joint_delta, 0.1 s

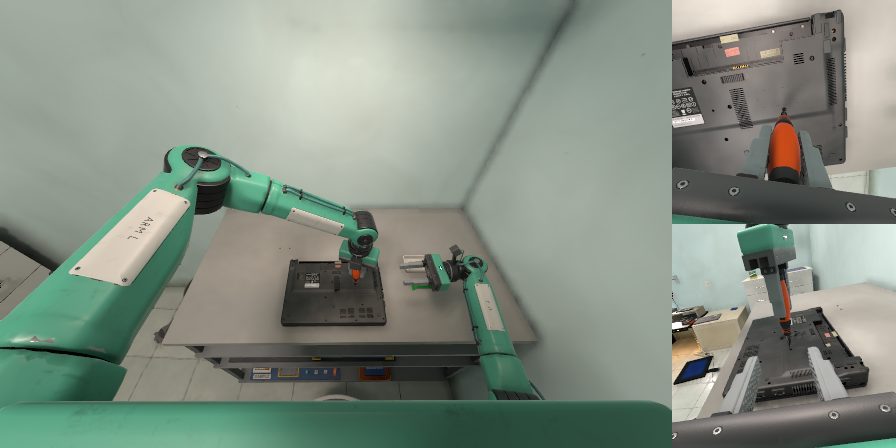R joints 10 18 6 79 -81 99 -90, 526 -229 118, -1 99 -12, 100 1 0, 50. L joints 91 2 -120 87 93 -60 -115, 528 -70 128, 0 0 -100, -33 -95 0, 26. Torso joints 767. Base. Head 0 46. Camera 136 -2 759, 69 0 -72, 0 -100 0

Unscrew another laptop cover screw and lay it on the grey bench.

R500500500501500500500500 L499500501502493499206474 B500500500
